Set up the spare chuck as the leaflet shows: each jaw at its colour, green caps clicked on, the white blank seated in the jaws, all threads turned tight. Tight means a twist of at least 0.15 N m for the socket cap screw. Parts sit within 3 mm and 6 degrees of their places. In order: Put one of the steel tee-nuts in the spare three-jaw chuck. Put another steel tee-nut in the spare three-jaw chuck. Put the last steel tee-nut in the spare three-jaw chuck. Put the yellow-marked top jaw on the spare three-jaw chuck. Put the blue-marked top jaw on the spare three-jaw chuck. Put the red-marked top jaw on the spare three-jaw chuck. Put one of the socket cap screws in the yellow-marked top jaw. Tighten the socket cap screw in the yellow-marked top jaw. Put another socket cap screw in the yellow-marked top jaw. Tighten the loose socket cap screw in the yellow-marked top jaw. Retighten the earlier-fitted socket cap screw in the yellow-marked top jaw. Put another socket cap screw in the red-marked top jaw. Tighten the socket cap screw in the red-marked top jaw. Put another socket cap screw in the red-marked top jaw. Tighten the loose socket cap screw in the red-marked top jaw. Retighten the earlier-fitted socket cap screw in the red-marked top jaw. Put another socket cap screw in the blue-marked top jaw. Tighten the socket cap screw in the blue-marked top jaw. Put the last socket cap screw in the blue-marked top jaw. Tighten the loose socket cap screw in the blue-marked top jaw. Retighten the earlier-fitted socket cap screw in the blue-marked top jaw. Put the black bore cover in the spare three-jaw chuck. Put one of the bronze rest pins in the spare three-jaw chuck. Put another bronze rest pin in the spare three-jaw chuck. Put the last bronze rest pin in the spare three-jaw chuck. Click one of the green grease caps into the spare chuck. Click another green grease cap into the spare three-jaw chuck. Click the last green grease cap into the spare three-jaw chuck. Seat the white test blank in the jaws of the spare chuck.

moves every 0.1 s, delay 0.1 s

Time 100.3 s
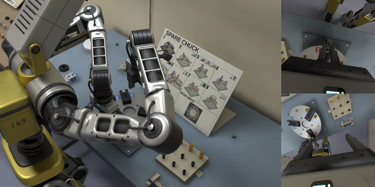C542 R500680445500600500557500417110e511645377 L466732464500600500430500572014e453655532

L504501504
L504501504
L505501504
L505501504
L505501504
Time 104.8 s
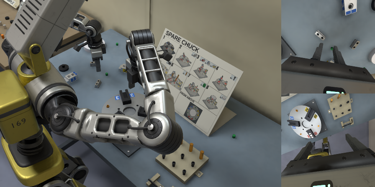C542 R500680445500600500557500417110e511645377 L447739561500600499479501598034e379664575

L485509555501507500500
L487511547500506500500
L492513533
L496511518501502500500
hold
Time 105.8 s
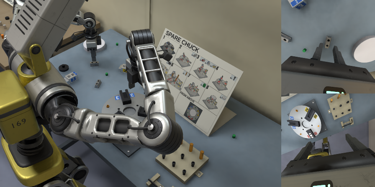C542 R500680445500600500557500417110e511645377 L440746589500600500491500600034e373667575

L499513499500500501500
L499515499
L500514499
L500508499
hold
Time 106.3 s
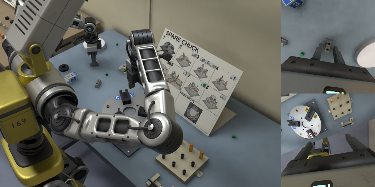C542 R500680445500600500557500418110e511645377 L439753588499600500491500600034e375669575

L500500500
L500500500500500500466
hold
hold
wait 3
L504491494500502500500
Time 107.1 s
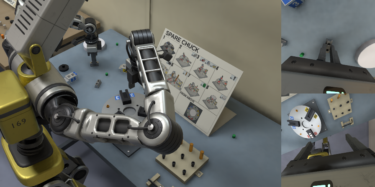C542 R500680445500600500557500418110e511645377 L439753588499600500491500600014e375669575

L509483486500505499500
L518480471500512498500e505490500
L525481458500520497500
L529481452499528496500
L529482451498534496500
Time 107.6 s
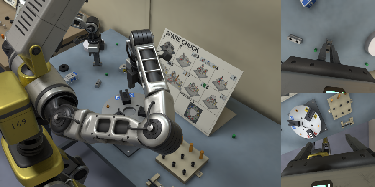C542 R500680445500600500556500417110e511646377 L447745577502600500509500600014e377666575

L528484452497536496500
L527485454497537496500
L527485454496537496500e529494499
L527485454496537496500e533492497
L527484453495537496500e537493494
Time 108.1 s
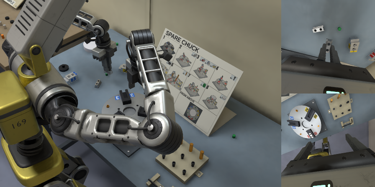C542 R500680445500600500557500418110e511645377 L462736551507599492570501572014e391663575

L527484451495535497500e538495492
L527485450496530498500e543496488
L526490453497524499500e542498486
L518503469498515499500e530504489
L508515486498507500500e516509494
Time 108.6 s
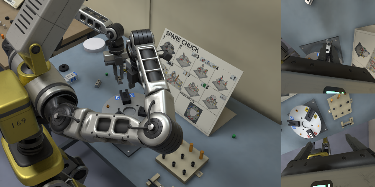C542 R500680445500600500556500417110e511645377 L477729524503598481598501519014e414660570

L502513496499502500500
L500505499
hold
hold
hold
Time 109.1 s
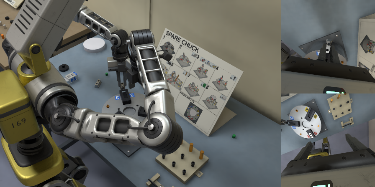C542 R500680445500600500557500418110e511645377 L479733521502598479599500513014e418662568

hold
L500499497500501499500
L501499496
L501499496
L501500497
L501501498
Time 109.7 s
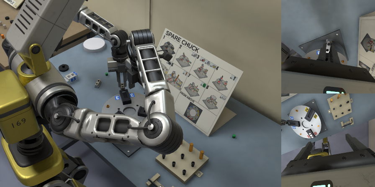C542 R500680445500600500557500417110e511645377 L479733519503598479599500512014e418662568

L502502500
L502502500
L501501499502498501500
L500500498506496501500
L500499497509495501500
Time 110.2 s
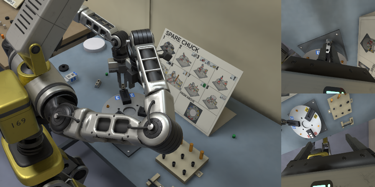C542 R500680445500600500557500418110e511645377 L480733519503598482599500514014e419662568

L500499497509495502500
L500499497507496502500
L500500496506496501500
L500500495505496500500
L501500494504498500500
